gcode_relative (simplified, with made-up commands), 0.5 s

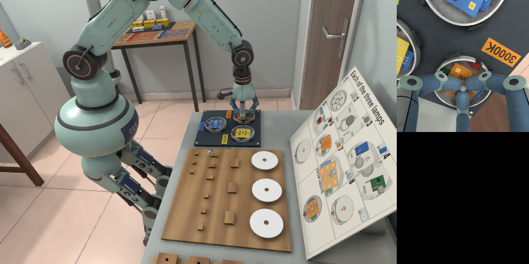R 515 59 20, -1 0 -100, 1 100 0, 9, tips 0 -12 133, 11 6 133, -11 6 133. Base. Camera 596 -784 617, -25 75 -61, 97 20 -14

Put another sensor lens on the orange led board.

G91 G1 X-0.1 Y0.0 Z-1.5 A0.0 B0.0 C0.0 S11.1
M100 (thumb) 0.0 -5.6 2.6
M100 (index) 7.1 4.2 3.8
M100 (middle) -7.5 4.2 3.6
